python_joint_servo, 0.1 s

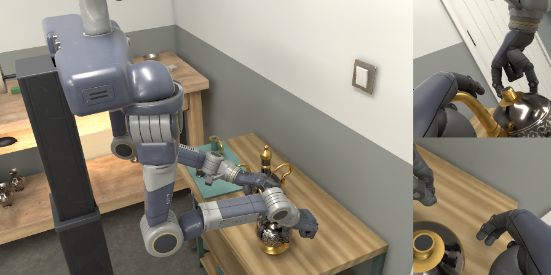R joints -63 0 69 85 18 -49 -10, 470 -182 90, 1 21 -98, 100 1 1, 53, tips 13 14 124, 24 82 125, 6 82 125, -10 40 66, -21 39 59. L joints 53 10 -82 65 114 -33 -104, 451 -56 121, 27 -61 -74, -52 56 -65, 88, tips 15 5 124, 24 -98 125, 6 -98 125, -10 -40 66, -21 -39 60. Torso joints 714. Base. Camera -113 -956 969, 33 81 -49, 91 -40 -6
right.servo_j([-1.092, -0.008, 1.197, 1.484, 0.318, -0.862, -0.171])
right.gripper.move(0.053)
right.move_thumb(0.013, 0.014, 0.124)
right.move_index(0.024, 0.082, 0.125)
right.move_middle(0.006, 0.082, 0.125)
right.move_ring(-0.010, 0.040, 0.066)
right.move_little(-0.021, 0.039, 0.059)
left.servo_j([0.932, 0.168, -1.428, 1.138, 1.990, -0.582, -1.820])
left.gripper.move(0.088)
left.move_thumb(0.015, 0.005, 0.124)
left.move_index(0.024, -0.098, 0.125)
left.move_middle(0.006, -0.098, 0.125)
left.move_ring(-0.010, -0.040, 0.066)
left.move_little(-0.021, -0.039, 0.060)
torso.move(0.714)
base.move(0.000, 0.000, 0.000)

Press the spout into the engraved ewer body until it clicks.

right.servo_j([-1.095, -0.005, 1.193, 1.447, 0.321, -0.826, -0.178])
right.gripper.move(0.057)
right.move_thumb(0.015, 0.011, 0.124)
left.servo_j([0.788, 0.171, -1.328, 1.057, 2.105, -0.572, -1.944])
left.gripper.move(0.087)
left.move_thumb(0.015, 0.004, 0.124)
torso.move(0.712)
base.move(0.000, 0.000, -0.001)
